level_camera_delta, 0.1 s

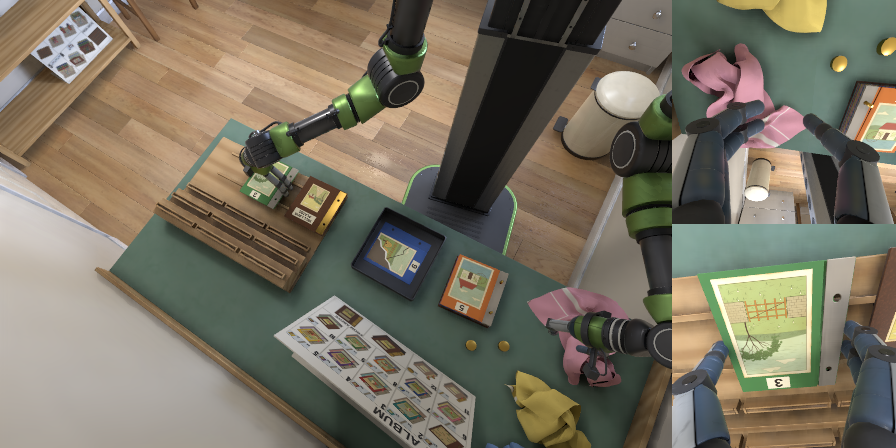R -321 974 520, 1 100 0, 86 -1 -51, 124, tips 0 -71 145, 12 70 146, -12 70 147. L 403 896 54, 0 100 0, -90 0 44, 42, tips 0 30 146, 12 -30 147, -12 -29 147. Base. Camera 1011, -11 93 35, 99 12 0

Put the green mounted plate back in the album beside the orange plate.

R500493500500500500485t500510503i500490503m500491503 Lt500500500i500501500m500501500 B500500500
